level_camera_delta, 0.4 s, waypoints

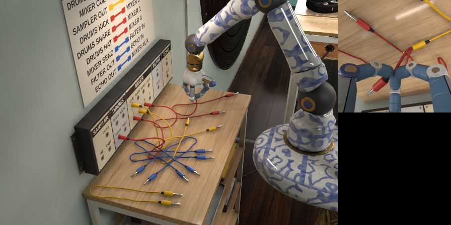R 60 802 1286, -2 99 11, -96 1 -29, 0, tips 0 -11 133, 7 4 132, -4 3 133. Base. Camera 896, -3 56 83, 100 5 0

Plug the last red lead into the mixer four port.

R444495468504411503499t500507496i492495494m509494493 B500500500
